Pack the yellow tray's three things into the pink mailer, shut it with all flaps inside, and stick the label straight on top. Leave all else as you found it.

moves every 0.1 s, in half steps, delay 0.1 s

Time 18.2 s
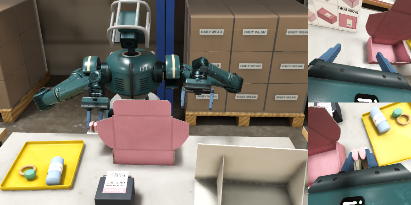C527 R439677540494577436400500509035e372667589 L542662553484559421402500520107e602670634

R596502475e569450469 Le501496503
R596506475497498498500e582474471
R597506473496498499500
R597502473
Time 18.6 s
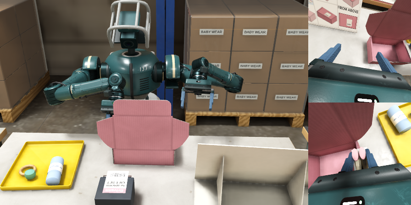C527 R460678534494575434400499508035e388657581 L543662553484559421402500520107e602670634

R597502473496498499500
R597504473
R597504473497498498500
R573504481497498498500
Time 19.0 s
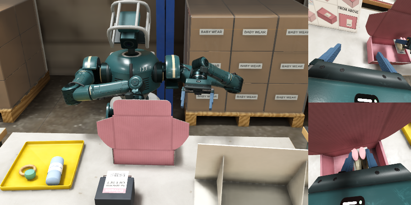C527 R481679528494574433400499508035e409655578 L543662553484559421402500520107e602670634

R533502493
R506500499
hold
hold
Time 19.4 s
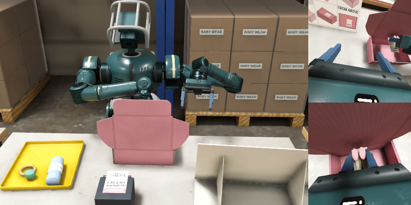C527 R488679526495573432400500507035e418655578 L542662553484559421402500520107e602670634

R500508500
R504540498500498500500
R508576496500496500500
R505584496
